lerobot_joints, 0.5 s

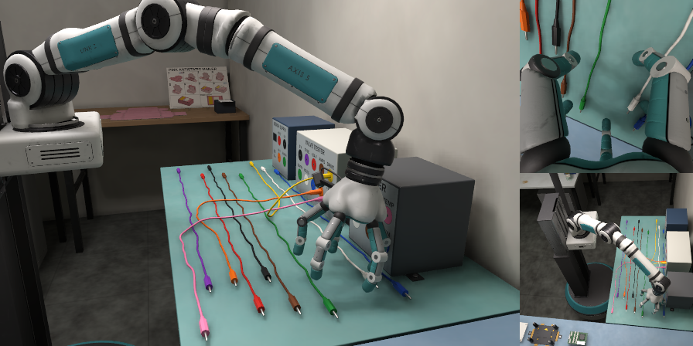R joints 42 66 51 -9 73 3, 529 -479 39, -24 2 -97, 72 -67 -19, 125, tips 0 -70 147, 66 -21 147, 41 57 146, -41 57 147, -67 -22 146. Torso joints 666. Base. Camera 184 -1027 393, 33 90 -29, 94 -35 -1
{"j1.pos": 42.4, "j2.pos": 66.5, "j3.pos": 51.3, "j4.pos": -9.1, "j5.pos": 73.4, "j6.pos": 2.9, "grip.pos": 79, "thumb_x.pos": 0.0, "thumb_y.pos": -70.2, "thumb_z.pos": 146.8, "index_x.pos": 66.5, "index_y.pos": -21.3, "index_z.pos": 146.9, "middle_x.pos": 41.2, "middle_y.pos": 56.7, "middle_z.pos": 146.3, "ring_x.pos": -41.5, "ring_y.pos": 57.0, "ring_z.pos": 146.7, "little_x.pos": -66.5, "little_y.pos": -21.7, "little_z.pos": 146.3, "t1.pos": 666.2, "forward.pos": 0.0, "left.pos": 0.0, "turn_left.pos": 0.0}

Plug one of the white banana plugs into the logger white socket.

{"j1.pos": 43.3, "j2.pos": 63.9, "j3.pos": 57.3, "j4.pos": -9.4, "j5.pos": 69.8, "j6.pos": 2.7, "grip.pos": 79, "thumb_x.pos": 0.0, "thumb_y.pos": -69.9, "thumb_z.pos": 146.7, "index_x.pos": 66.8, "index_y.pos": -21.3, "index_z.pos": 146.9, "middle_x.pos": 41.3, "middle_y.pos": 57.0, "middle_z.pos": 146.3, "ring_x.pos": -41.6, "ring_y.pos": 56.5, "ring_z.pos": 146.6, "little_x.pos": -66.8, "little_y.pos": -21.9, "little_z.pos": 146.2, "t1.pos": 666.2, "forward.pos": 0.1, "left.pos": -0.2, "turn_left.pos": 0.0}
